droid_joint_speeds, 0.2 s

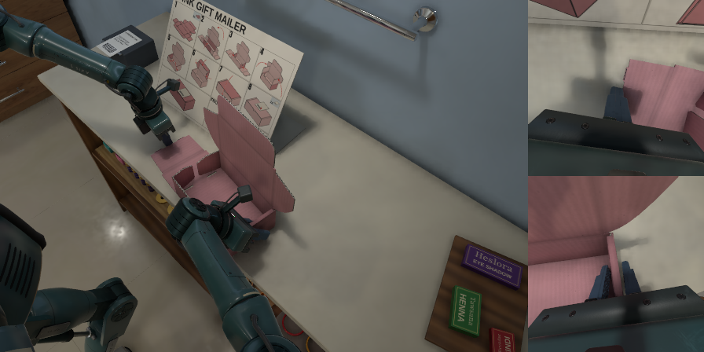R joints 76 31 -99 112 -148 85 -96, 503 -110 30, 65 -13 -75, 1 -98 18, 23. L joints 99 50 -120 102 -96 62 -128, 482 259 13, 14 0 -99, -2 -100 0, 0. Torso joints 356. Base. Camera 264 -432 771, 37 47 -80, 78 -62 0

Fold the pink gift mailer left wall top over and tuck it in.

[0.00, 0.00, 0.00, 0.02, 0.00, 0.01, 0.01, 0.79, 0.00, 0.29, 0.19, 0.00, 0.40, -0.15, -0.40, 1.00, 0.000, 0.000, 0.000, 0.00]
